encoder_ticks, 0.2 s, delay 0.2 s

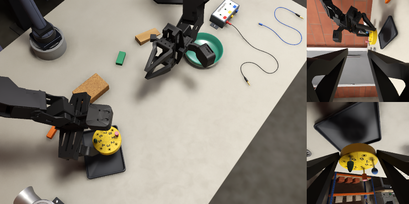R joints 54 12 108 -11 32 23, 357 -97 81, 36 32 -88, -63 77 2, 65. L joints 36 14 133 130 65 -67, 335 96 146, 18 -98 -4, 3 4 -100, 34. Camera 600 -196 807, -28 33 -90, 70 71 4
2662,2184,3276,1924,2417,2305,65,2459,2207,3558,3529,2782,1283,34

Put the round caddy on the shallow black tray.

2645,2184,3313,1935,2378,2291,62,2459,2207,3558,3529,2783,1283,34
